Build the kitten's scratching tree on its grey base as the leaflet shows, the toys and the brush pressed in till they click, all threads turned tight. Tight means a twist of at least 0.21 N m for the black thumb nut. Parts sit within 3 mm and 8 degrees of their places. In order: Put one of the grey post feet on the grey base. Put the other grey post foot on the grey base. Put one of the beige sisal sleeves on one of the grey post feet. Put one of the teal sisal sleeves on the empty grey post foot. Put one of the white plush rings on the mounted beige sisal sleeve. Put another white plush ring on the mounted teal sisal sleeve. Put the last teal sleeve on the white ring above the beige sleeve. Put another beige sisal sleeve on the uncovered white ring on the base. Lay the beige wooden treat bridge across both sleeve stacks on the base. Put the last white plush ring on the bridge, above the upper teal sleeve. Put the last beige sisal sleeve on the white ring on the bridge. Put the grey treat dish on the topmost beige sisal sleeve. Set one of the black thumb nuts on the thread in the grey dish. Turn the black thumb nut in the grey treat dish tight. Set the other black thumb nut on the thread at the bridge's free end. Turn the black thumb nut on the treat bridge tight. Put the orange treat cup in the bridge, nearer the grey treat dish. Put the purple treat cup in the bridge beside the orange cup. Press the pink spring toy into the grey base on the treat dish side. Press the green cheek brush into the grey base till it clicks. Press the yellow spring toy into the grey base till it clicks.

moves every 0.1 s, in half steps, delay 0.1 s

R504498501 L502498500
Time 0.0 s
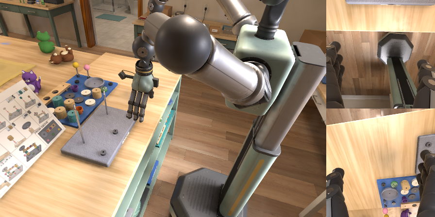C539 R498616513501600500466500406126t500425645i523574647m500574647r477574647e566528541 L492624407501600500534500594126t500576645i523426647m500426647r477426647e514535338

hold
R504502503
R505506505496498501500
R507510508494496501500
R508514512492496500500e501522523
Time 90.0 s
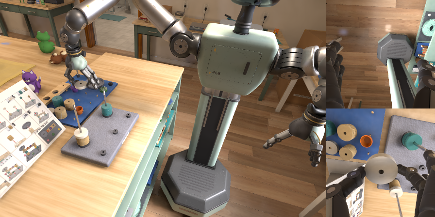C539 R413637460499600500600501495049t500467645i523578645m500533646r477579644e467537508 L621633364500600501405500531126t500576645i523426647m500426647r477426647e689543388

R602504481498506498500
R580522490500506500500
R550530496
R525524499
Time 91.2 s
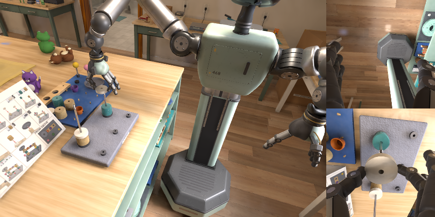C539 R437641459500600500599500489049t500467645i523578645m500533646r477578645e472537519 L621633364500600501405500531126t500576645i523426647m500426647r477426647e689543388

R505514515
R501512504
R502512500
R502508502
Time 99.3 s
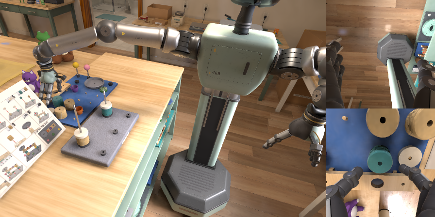C539 R364671481500600500485500401062t500460645i523603629m500539646r477598633e446580483 L621633364500600501405500531126t500576645i523426647m500426647r477426647e689543388

R502538502r500504496
R504522503
hold
R504498501r500507494
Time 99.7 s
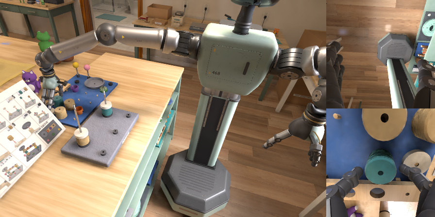C539 R364679481500600500485500401062t500460645i523603629m500539646r477598633e445584483 L621633364500600501405500531126t500576645i523426647m500426647r477426647e689543388

hold
Rr500504496
hold
Rt500502500m500498501
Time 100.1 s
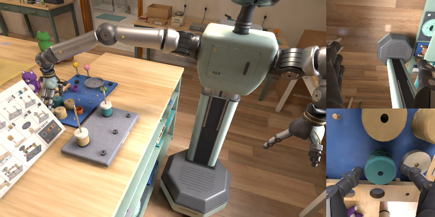C539 R364679481500600500485500401062t500460645i523603629m500539646r477602630e445584483 L621633364500600501405500531126t500576645i523426647m500426647r477426647e689543388

Rt500505500m500495501
Rm500495500
Rt500505500m500495500
Rt500505500m500495500
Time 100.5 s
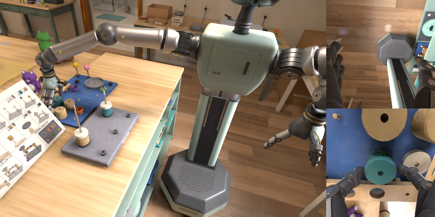C539 R364679481500600500485500401054t500463645i523603629m500535647r477598633e445584483 L621633364500600501405500531126t500576645i523426647m500426647r477426647e689543388

Rt500505500m500495500
Rt500505500m500495500
Rt500503499m500495499
Rt500507498i500497503m500489497r500502499
Rt500511497i500493506m500483495r500498502
R504492501i500492506m500483496r500495504
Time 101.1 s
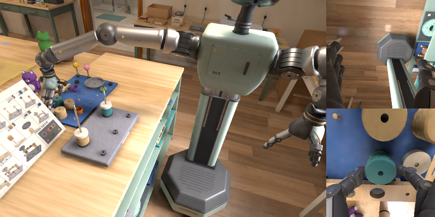C539 R364679481500600500485500401048t500466645i523602629m500532647r477598633e445584483 L621633364500600501405500531126t500576645i523426647m500426647r477426647e689543388

R504478501t500511498i500493506m500483496r500493505
R504462501t500511498i500494505r500493505
R508446500i500493504
R515434499r500494504
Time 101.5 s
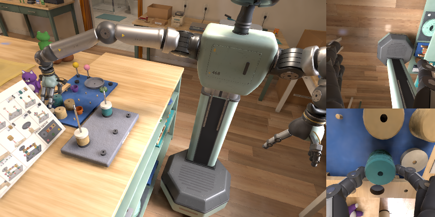C539 R364675481500600500485500401045t500467645i523594636m500530646r477592638e445581483 L621633364500600501405500531126t500576645i523426647m500426647r477426647e689543388

R527426498
R538424496
R549426492
R557430490
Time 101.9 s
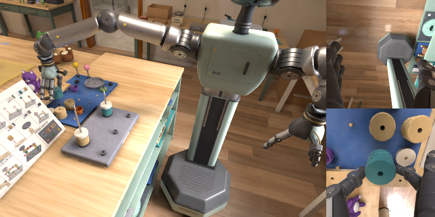C539 R368661480499600500485500401045t500467645i523584643m500530646r477587641e448568487 L621633364500600501405500531126t500576645i523426647m500426647r477426647e689543388

R563434483500498498500
R570432470
R572434458
R569436445
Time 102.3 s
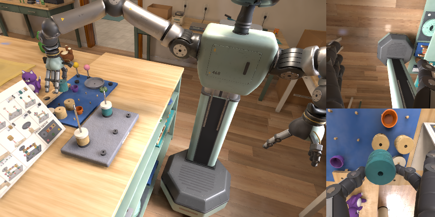C539 R381647476500600499486499401045t500468645i523583643m500530646r477586642e454553496 L621633364500600501405500531126t500576645i523426647m500426647r477426647e689543388

R563442434500498500500
R556448426
R551452421500498498500
R546454418
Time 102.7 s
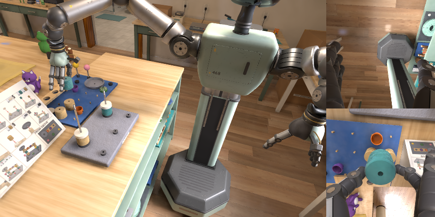C539 R394634462499600500487500401045t500468645i523583643m500530646r477586642e460543499 L621633364500600501405500531126t500576645i523426647m500426647r477426647e689543388

R544454415
R543454413
R540456414498498500500
R541456411
